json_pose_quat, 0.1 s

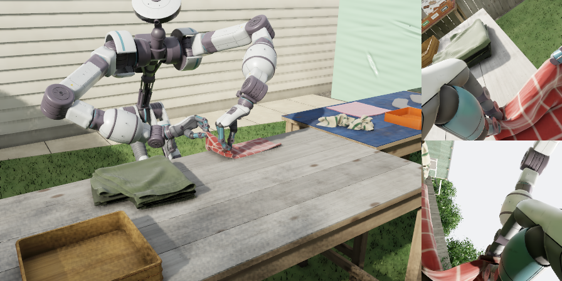R 661 -19 881, 96 28 -5, -19 75 63, 0, tips 19 39 152, 29 55 152, 6 55 152. L 809 -13 860, 0 -1 -100, -3 100 -1, 0, tips 21 -48 154, 32 -64 155, 5 -62 154. Base. Camera 2004 -803 1383, -81 48 -33, 52 86 -2
{"right": {"position": [0.661, -0.019, 0.881], "rotation": [0.610, 0.143, 0.710, 0.320], "gripper": 0.000, "thumb": [0.019, 0.039, 0.152], "index": [0.029, 0.055, 0.152], "middle": [0.006, 0.055, 0.152]}, "left": {"position": [0.809, -0.013, 0.860], "rotation": [0.001, 0.015, -1.000, 0.006], "gripper": 0.000, "thumb": [0.021, -0.048, 0.154], "index": [0.032, -0.064, 0.155], "middle": [0.005, -0.062, 0.154]}, "base": [0.000, 0.000, 0.000]}

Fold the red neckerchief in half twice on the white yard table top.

{"right": {"position": [0.661, -0.017, 0.883], "rotation": [0.612, 0.137, 0.714, 0.312], "thumb": [0.024, 0.065, 0.142], "index": [0.028, 0.041, 0.145], "middle": [0.007, 0.051, 0.149]}, "left": {"position": [0.809, -0.012, 0.861], "rotation": [0.002, 0.015, -1.000, 0.005], "thumb": [0.026, -0.081, 0.140], "index": [0.028, -0.040, 0.145], "middle": [0.006, -0.054, 0.149]}}
